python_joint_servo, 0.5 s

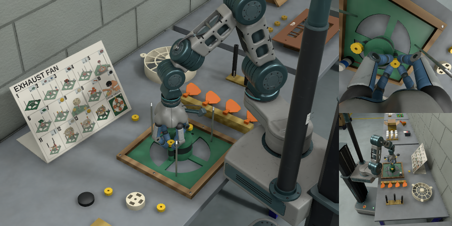R joints 18 -85 12 125 0 42 -14, 337 236 888, 0 0 -100, 15 99 0, 22, tips 0 -21 158, 20 0 158, 0 20 158, -21 0 158. Torso joints 577. Base. Camera -609 1089 2024, 58 -52 -63, -67 -74 0
arm.servo_j([0.311, -1.490, 0.218, 2.187, 0.000, 0.737, -0.237])
arm.gripper.move(0.022)
arm.move_thumb(0.000, -0.021, 0.158)
arm.move_index(0.020, 0.000, 0.158)
arm.move_middle(0.000, 0.020, 0.158)
arm.move_ring(-0.021, 0.000, 0.158)
torso.move(0.577)
base.move(0.000, 0.000, 0.000)

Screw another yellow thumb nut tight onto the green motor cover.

arm.servo_j([0.345, -1.525, 0.233, 2.162, 0.000, 0.747, 0.597])
arm.gripper.move(0.004)
arm.move_thumb(0.000, -0.009, 0.152)
arm.move_index(0.004, 0.000, 0.149)
arm.move_middle(0.000, 0.005, 0.150)
arm.move_ring(-0.005, 0.000, 0.149)
